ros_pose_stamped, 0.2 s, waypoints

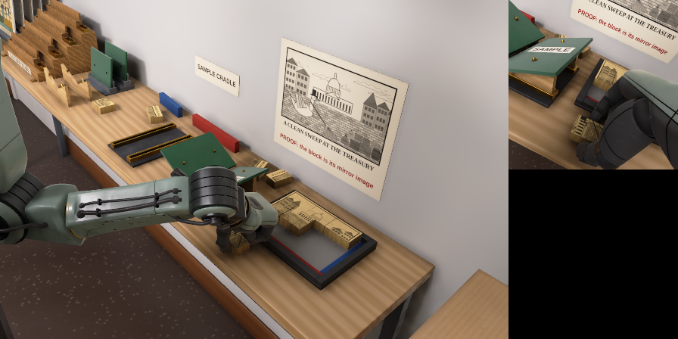R 304 -312 25, 13 23 -96, 88 -47 0, 24, tips 20 26 149, 20 86 150, 8 52 90, -13 48 79. Base. Camera -346 -540 646, 80 25 -55, 32 -95 5
pose: {position: {x: 0.3043, y: -0.3117, z: 0.0252}, orientation: {x: -0.850, y: -0.509, z: -0.115, w: 0.069}}
gripper: {position: 0.0238}
thumb: {thumb_x: 0.0198, thumb_y: 0.0264, thumb_z: 0.1488}
index: {index_x: 0.0199, index_y: 0.0861, index_z: 0.1500}
middle: {middle_x: 0.0080, middle_y: 0.0525, middle_z: 0.0897}
ring: {ring_x: -0.0135, ring_y: 0.0484, ring_z: 0.0794}
base: {forward: 0.0000, left: 0.0000, turn_left: 0.000}

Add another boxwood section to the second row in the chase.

pose: {position: {x: 0.3045, y: -0.3119, z: 0.0238}, orientation: {x: -0.847, y: -0.515, z: -0.111, w: 0.065}}
gripper: {position: 0.0172}
thumb: {thumb_x: 0.0197, thumb_y: 0.0306, thumb_z: 0.1488}
index: {index_x: 0.0199, index_y: 0.0818, index_z: 0.1500}
middle: {middle_x: 0.0078, middle_y: 0.0524, middle_z: 0.0890}
ring: {ring_x: -0.0135, ring_y: 0.0485, ring_z: 0.0801}
base: {forward: 0.0001, left: 0.0000, turn_left: 0.000}
